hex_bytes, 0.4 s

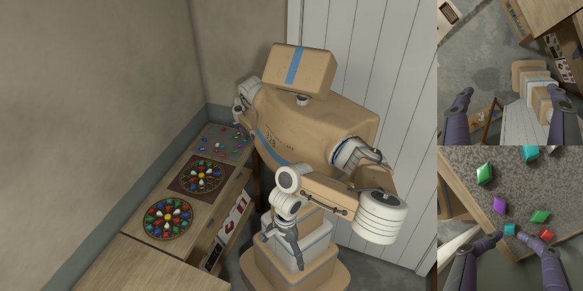R 10 1195 1415, 1 100 -1, -48 1 87, 25, tips 0 -21 146, 0 20 147. L 95 891 509, 0 100 0, -53 0 85, 126, tips 0 75 146, 0 -74 147. Base. Camera 2001, -8 66 75, 99 12 0

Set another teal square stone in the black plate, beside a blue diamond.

8097FD8F77CC7FD7FED9C8008407FF8007C0800800800800800800800000800800800800800800800800800
